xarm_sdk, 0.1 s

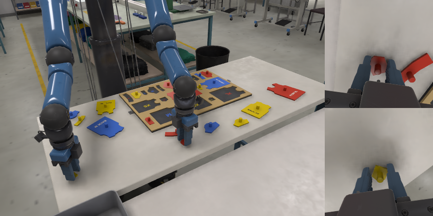R 641 -314 20, 0 0 -100, 85 -53 0, 30. L 655 96 19, 0 0 -100, -98 -20 0, 30. Base. Camera 1311 -257 630, -78 32 -53, 40 91 -4
right.set_servo_cartesian([641.5, -314.0, 20.0, 180.0, 0.3, 58.2])
right.set_gripper_position(270)
left.set_servo_cartesian([655.3, 95.6, 19.2, -179.9, -0.1, -78.6])
left.set_gripper_position(268)
base.move(0.0, 0.0, 0.0)

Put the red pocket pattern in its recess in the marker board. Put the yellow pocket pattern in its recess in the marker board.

right.set_servo_cartesian([641.7, -314.2, 20.0, 179.9, 0.3, 58.1])
right.set_gripper_position(0)
left.set_servo_cartesian([655.6, 95.6, 18.8, -179.9, -0.1, -78.6])
left.set_gripper_position(0)
base.move(0.0, -0.1, 0.0)
